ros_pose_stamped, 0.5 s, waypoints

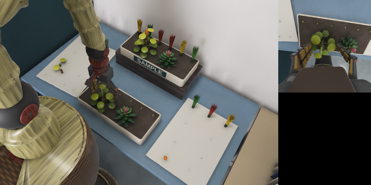R 382 38 148, 0 0 -100, 18 -98 0, 99. Base. Camera -54 -436 1053, 48 32 -82, 58 -81 3
pose: {position: {x: 0.3815, y: 0.0376, z: 0.1475}, orientation: {x: 0.996, y: 0.089, z: 0.000, w: 0.002}}
gripper: {position: 0.0989}
base: {forward: 0.0000, left: 0.0000, turn_left: 0.000}

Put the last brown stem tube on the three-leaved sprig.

pose: {position: {x: 0.3824, y: 0.0405, z: 0.1860}, orientation: {x: 0.996, y: 0.089, z: 0.000, w: 0.002}}
